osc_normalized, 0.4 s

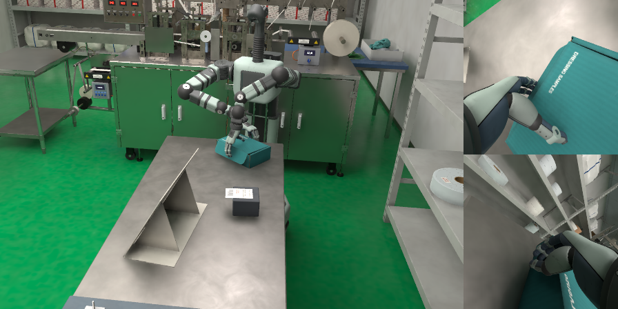R 341 107 850, 14 35 -93, 33 87 37, 8, tips 12 29 105, 17 50 105, 3 49 105, -9 51 102. L 497 59 869, -44 25 -86, -74 44 51, 81, tips 13 16 100, 18 -100 99, 3 -100 100, -11 -96 99. Base. Camera 2385 793 1814, -83 -33 -44, -39 92 3

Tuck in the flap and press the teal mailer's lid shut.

[0.000, 0.000, 0.000, 0.000, 0.000, 0.000, 0.81, 0.000, 0.000, 0.000, 0.000, 0.000, 0.000, 0.000, 0.000, 0.000, 0.000, 0.000, 0.000, 0.011, -0.003, 0.003, 0.002, 0.003, -0.009, -1.00, 0.000, 0.000, 0.000, -0.003, 0.025, 0.010, 0.002, 0.016, 0.003, 0.006, 0.002, 0.005, 0.000, 0.000, 0.000]
